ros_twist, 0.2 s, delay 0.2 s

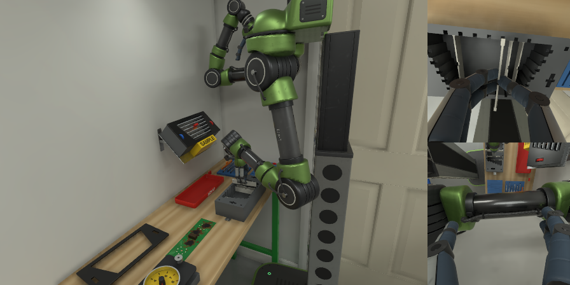R 253 -229 1514, 0 0 -100, 100 0 0, 126, tips 0 -75 146, 12 74 147, -12 74 147. L 243 17 953, -5 -4 -100, -12 -99 4, 0, tips 0 7 144, 12 -7 146, -12 -7 146. Base. Camera -54 969 1471, 40 -86 -31, -92 -40 -7

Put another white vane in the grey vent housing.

right_twist: {linear: {x: 0.000, y: 0.000, z: 0.000}, angular: {x: 0.00, y: 0.00, z: 0.00}}
right_gripper: {position: 0.126}
right_thumb: {thumb_x: 0.000, thumb_y: 0.000, thumb_z: 0.000}
right_index: {index_x: 0.000, index_y: 0.000, index_z: 0.000}
right_middle: {middle_x: 0.000, middle_y: 0.000, middle_z: 0.000}
left_twist: {linear: {x: 0.002, y: 0.000, z: -0.011}, angular: {x: 0.00, y: 0.04, z: 0.01}}
left_gripper: {position: 0.000}
left_thumb: {thumb_x: 0.000, thumb_y: 0.000, thumb_z: 0.000}
left_index: {index_x: 0.000, index_y: 0.000, index_z: 0.000}
left_middle: {middle_x: 0.000, middle_y: 0.000, middle_z: 0.000}
cmd_vel: {linear: {x: 0.000, y: 0.000}, angular: {z: 0.00}}
